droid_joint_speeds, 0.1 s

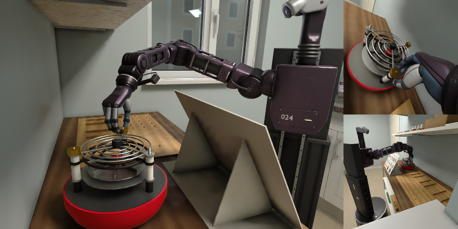R joints -18 112 8 90 113 -42 3, 491 -439 176, 0 6 -100, 100 1 0, 26, tips 13 21 104, 20 61 106, 5 59 106, -8 34 55, -18 33 50. Torso joints 635. Base. Camera 952 -21 375, -85 -47 -25, -49 87 2

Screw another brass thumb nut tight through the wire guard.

[-0.08, 0.09, 0.03, 0.08, -0.02, 0.08, 0.14, 0.70, 0.000, 0.000, 0.000, 0.000, 0.000, 0.000, 0.000, 0.000, 0.000, 0.000, 0.000, 0.000, 0.000, 0.000, 0.000, 0.000, 0.000, 0.000, 0.00]
